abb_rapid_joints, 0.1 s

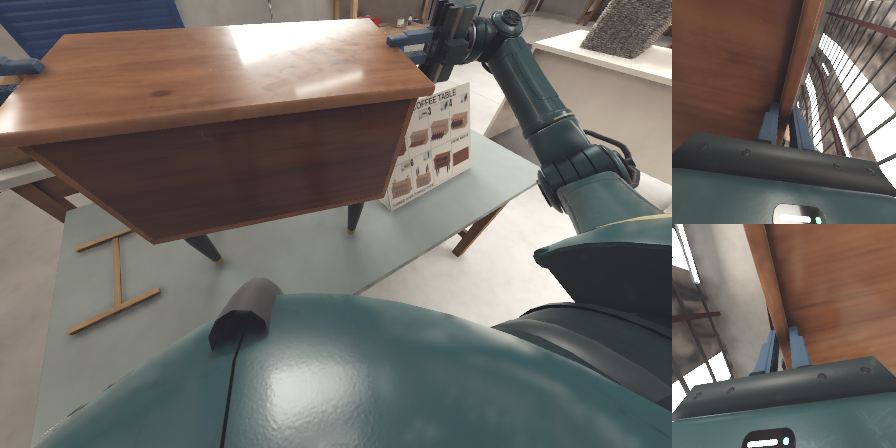R joints 62 48 -31 68 144 -89 18, 530 -255 453, 0 100 -2, 10 -2 -100, 16. L joints 67 46 -34 61 144 -92 17, 545 257 458, -1 -100 -3, -9 -3 100, 16. Torso joints 319. Base. Head -17 52. Camera 107 -22 580, 58 -18 -79, -29 -96 0
T_ROB_R: MoveAbsJ [61.5,48.5,-30.8,67.5,144.1,-88.7,18.2], vmax, fine, tool0;
T_ROB_R: g_MoveTo 16.2;
T_ROB_L: MoveAbsJ [66.7,46.3,-34.5,60.8,144.1,-91.7,16.9], vmax, fine, tool0;
T_ROB_L: g_MoveTo 16.0;
Set_torso [319.5];
Set_base [0.0,0.0,0.0];
Set_head [-17.0,52.1];

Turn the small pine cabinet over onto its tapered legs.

T_ROB_R: MoveAbsJ [61.8,49.3,-30.3,69.8,145.2,-87.3,20.9], vmax, fine, tool0;
T_ROB_R: g_MoveTo 0.0;
T_ROB_L: MoveAbsJ [66.7,47.1,-34.0,63.2,145.5,-90.0,20.1], vmax, fine, tool0;
T_ROB_L: g_MoveTo 0.5;
Set_torso [321.7];
Set_base [0.1,0.0,0.0];
Set_head [-17.0,52.0];
